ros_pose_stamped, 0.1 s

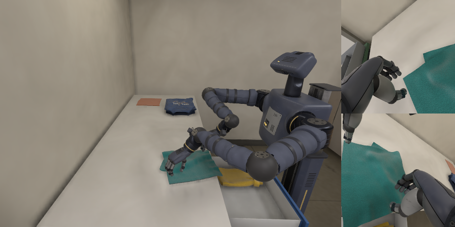R 433 -15 893, 0 0 -100, 89 -45 0, 34, tips 15 22 124, 21 72 125, 4 71 125, -13 72 122, -27 74 109. L 615 133 873, 0 0 -100, -99 -16 0, 34, tips 15 -22 124, 21 -72 125, 4 -71 125, -13 -72 122, -27 -74 109. Base. Camera 644 899 1487, 0 -93 -38, -100 0 0
right_pose: {position: {x: 0.4331, y: -0.0154, z: 0.8930}, orientation: {x: 0.851, y: 0.525, z: 0.002, w: 0.000}}
right_gripper: {position: 0.0341}
right_thumb: {thumb_x: 0.0150, thumb_y: 0.0223, thumb_z: 0.1243}
right_index: {index_x: 0.0209, index_y: 0.0715, index_z: 0.1251}
right_middle: {middle_x: 0.0038, middle_y: 0.0713, middle_z: 0.1251}
right_ring: {ring_x: -0.0125, ring_y: 0.0719, ring_z: 0.1220}
right_little: {little_x: -0.0272, little_y: 0.0737, little_z: 0.1095}
left_pose: {position: {x: 0.6151, y: 0.1326, z: 0.8734}, orientation: {x: -0.761, y: 0.649, z: 0.001, w: 0.000}}
left_gripper: {position: 0.0344}
left_thumb: {thumb_x: 0.0149, thumb_y: -0.0221, thumb_z: 0.1242}
left_index: {index_x: 0.0206, index_y: -0.0716, index_z: 0.1254}
left_middle: {middle_x: 0.0043, middle_y: -0.0714, middle_z: 0.1251}
left_ring: {ring_x: -0.0129, ring_y: -0.0722, ring_z: 0.1219}
left_little: {little_x: -0.0272, little_y: -0.0735, little_z: 0.1090}
base: {forward: 0.0000, left: 0.0000, turn_left: 0.000}

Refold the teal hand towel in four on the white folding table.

right_pose: {position: {x: 0.4335, y: -0.0154, z: 0.8924}, orientation: {x: 0.851, y: 0.526, z: 0.001, w: 0.000}}
right_gripper: {position: 0.0336}
right_thumb: {thumb_x: 0.0152, thumb_y: 0.0223, thumb_z: 0.1242}
right_index: {index_x: 0.0209, index_y: 0.0716, index_z: 0.1250}
right_ring: {ring_x: -0.0125, ring_y: 0.0720, ring_z: 0.1220}
right_little: {little_x: -0.0271, little_y: 0.0738, little_z: 0.1095}
left_pose: {position: {x: 0.6197, y: 0.1313, z: 0.8433}, orientation: {x: -0.761, y: 0.649, z: 0.000, w: 0.000}}
left_gripper: {position: 0.0339}
left_thumb: {thumb_x: 0.0150, thumb_y: -0.0221, thumb_z: 0.1242}
left_little: {little_x: -0.0272, little_y: -0.0736, little_z: 0.1090}
